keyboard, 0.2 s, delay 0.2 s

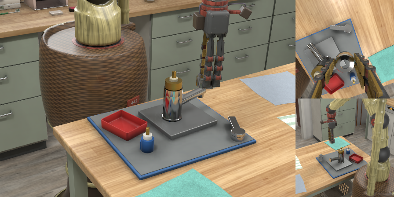R 165 469 1071, -1 100 1, 18 1 -98, 52. Camera 674, 1 45 89, 100 -2 0

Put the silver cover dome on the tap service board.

> d2 f49 s2 e8 x9
